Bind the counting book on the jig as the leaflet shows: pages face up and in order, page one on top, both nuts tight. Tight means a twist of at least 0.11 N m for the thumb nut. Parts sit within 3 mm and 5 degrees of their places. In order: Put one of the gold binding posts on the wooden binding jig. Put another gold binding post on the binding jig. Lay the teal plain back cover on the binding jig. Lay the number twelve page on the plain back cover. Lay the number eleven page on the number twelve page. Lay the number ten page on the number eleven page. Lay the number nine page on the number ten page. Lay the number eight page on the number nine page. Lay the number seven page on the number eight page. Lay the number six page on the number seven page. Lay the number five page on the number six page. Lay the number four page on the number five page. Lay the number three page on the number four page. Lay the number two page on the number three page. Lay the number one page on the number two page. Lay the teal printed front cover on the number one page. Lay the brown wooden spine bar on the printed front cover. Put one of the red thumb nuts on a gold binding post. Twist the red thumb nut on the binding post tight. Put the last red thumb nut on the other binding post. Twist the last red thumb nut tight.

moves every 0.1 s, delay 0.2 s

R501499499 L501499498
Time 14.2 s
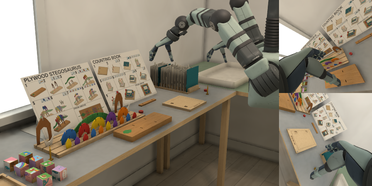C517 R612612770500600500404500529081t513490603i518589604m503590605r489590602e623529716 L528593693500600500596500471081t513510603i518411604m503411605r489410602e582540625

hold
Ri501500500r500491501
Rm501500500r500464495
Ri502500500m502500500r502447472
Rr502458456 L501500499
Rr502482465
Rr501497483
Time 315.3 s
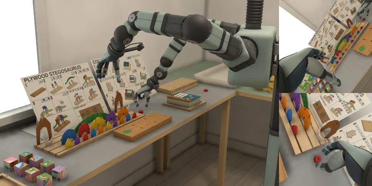C517 R503660722500600499404500528036t513515604i520564605m505564605r492534555e564553706 L472591598500600500567500426081t513510603i518411604m503411605r489410602e544538542

R499521503
R501512500
hold
hold
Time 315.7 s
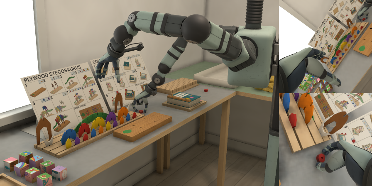C517 R501668724501600500404501528036t513515604i520564605m505564605r492534555e563562707 L471591598500600500567500426081t513510603i518411604m503411605r489410602e544538542

R502502500
Rt500501500i500499500m500499500
Rt500505500i500495500m500496500
hold
Rm500496500
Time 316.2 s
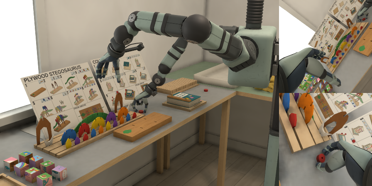C517 R501669724500600500404500528035t513515604i520563605m505563605r492534555e563563707 L472591598500600500567500426081t513510603i518411604m503411605r489410602e544538542

Rt500503500i500495500m500496500
Rt500503500i500495500m500496500
Rt500503500i500494500m500496500
Rt500503500i500494499m500496500
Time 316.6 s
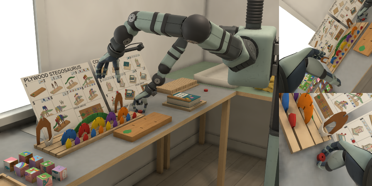C517 R500669724500600500404500529027t513520604i520561606m505557605r492534555e563563707 L472591598500600500567500426081t513510603i518411604m503411605r489410602e544538542

Rt500503500i499493499m500496500
Rt499499500i499494500m500501500
Rt500502500i499499500m500499500
Rt500508498i499497499m500497499r500500499
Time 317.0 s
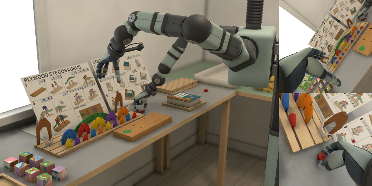C517 R500669724500600500404500529021t513522604i520557605m505554605r492534555e563563707 L472591598500600500567500426081t513510603i518411604m503411605r489410602e544538542

Rt501514496i499495498m500494498r500500497
Rt501514496i499493498m500494498
Ri499492498m499493497r500500498
Rr500500498
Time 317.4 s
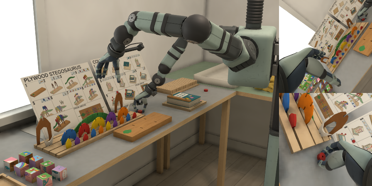C517 R500669724500600500404500528020t513523604i520557605m505554605r492534554e563563707 L472591598500600500567500426081t513510603i518411604m503411605r489410602e544538542

Rr500500498
Rr500500498
hold
Rr500500498
hold
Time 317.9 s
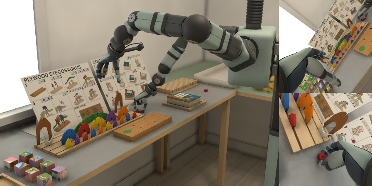C517 R500669724500600500404500528019t513524604i520557605m505553605r492534550e563563707 L472591598500600500567500426081t513510603i518411604m503411605r489410602e544538542

R503500500
R504491500r500501498
R506480503500501500500
R515474511500505500500
R528475519500510500500
R535477523501512500500
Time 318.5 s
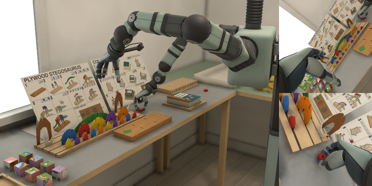C517 R502665724500600500404500529019t513524604i520556605m505553605r492535547e564559707 L471591598500600500567500426081t513510603i518411604m503411605r489410602e544538542

R537478525501512499500
R537480526501511498500
R537483525501510498500
R539484525501511499500
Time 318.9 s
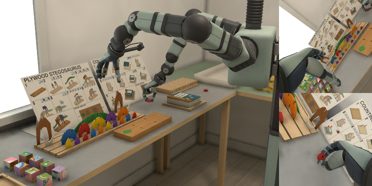C517 R515655733501600501410500545019t513524604i520556605m505553605r492535547e568545711 L472591598500600500567500426081t513510603i518411604m503411605r489410602e545538542

R540486524500511499500
R541491524500511500500
R539496523499510501500
R532500519499509502500
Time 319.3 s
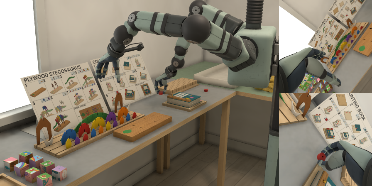C517 R532648744503600501419501559019t513524604i520556605m505553605r492535547e575535716 L471591598500600500567500426081t513510603i518411604m503411605r489410602e544538542

R522502512499507502500
R512502506
R504500502
hold
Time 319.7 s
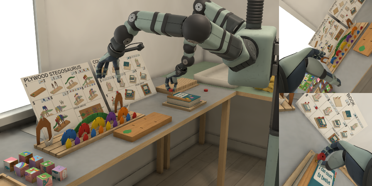C517 R546648751500600500428500569019t513524604i520556605m505553605r492535547e579533722 L472591598500600500567500426081t513510603i518411604m503411605r489410602e544538542

hold
R501500500
R502502500
R502504501499500501500
